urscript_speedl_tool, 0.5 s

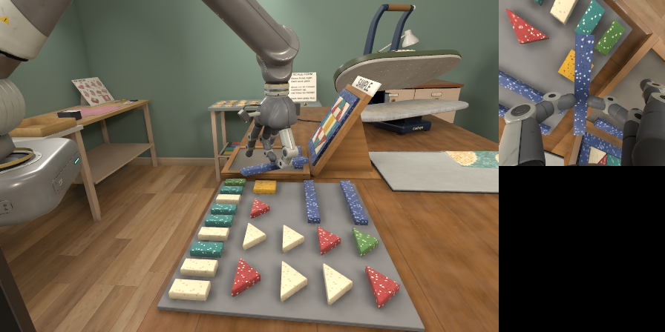R 61 270 714, -1 100 1, -41 -2 91, 18, tips 0 -22 158, 30 107 169, 0 19 160, -30 107 170. Base. Camera 340, -1 36 93, 100 4 0

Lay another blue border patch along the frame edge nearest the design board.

speedl(in_tool([-0.014, 0.107, 0.015, -0.01, -0.02, 0.70]), a=5)
rq_move(250)
set_thumb([0.000, 0.000, 0.000])
set_index([0.000, 0.000, 0.000])
set_middle([0.000, 0.000, 0.000])
set_ring([0.000, 0.000, 0.000])
set_base([0.000, 0.000, 0.000])
